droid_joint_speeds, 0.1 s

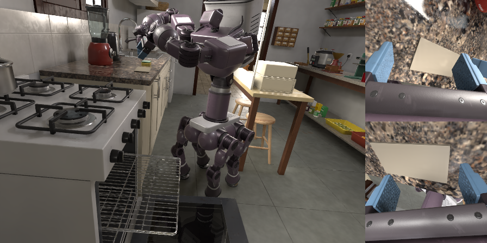R joints 92 140 -89 135 -61 53 41, 403 -464 1002, 20 27 -94, -54 -77 -34, 94. L joints 103 12 -59 99 -124 77 84, 524 -279 1042, 26 -57 -78, -42 -80 44, 94. Torso joints 148. Camera 1291 875 1168, -66 -64 -38, -72 69 9

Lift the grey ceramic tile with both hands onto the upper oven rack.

[-0.02, 0.07, -0.06, 0.01, 0.01, -0.09, 0.01, 0.00, 0.02, -0.08, -0.01, -0.08, -0.03, -0.01, 0.01, 0.00, 0.000]
